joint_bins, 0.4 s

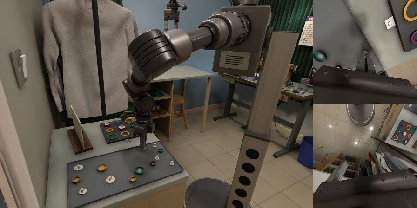R joints 153 -4 -135 100 -27 54 -160, 456 -25 488, 0 0 -100, 0 100 0, 110. L joints 59 75 -100 114 -55 -23 -44, 310 469 27, 0 0 -100, 22 -98 0, 4. Torso joints 898. Base. Camera -74 1021 504, 47 -80 -38, -85 -52 3

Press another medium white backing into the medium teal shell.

128 128 127 127 128 129 127 255 156 116 127 137 98 136 158 0 128 128 128 128
